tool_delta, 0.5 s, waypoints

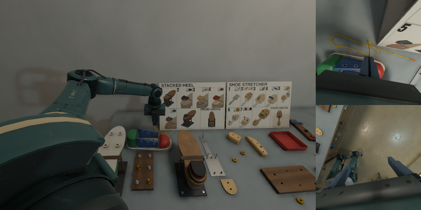R 455 186 -185, 0 100 0, 73 0 -68, 110. L -17 492 535, 0 100 0, 100 0 -1, 3. Base. Head 43 34. Camera 587, 0 56 83, 100 0 0

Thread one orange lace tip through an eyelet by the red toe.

R500500500 L499500519500499501497
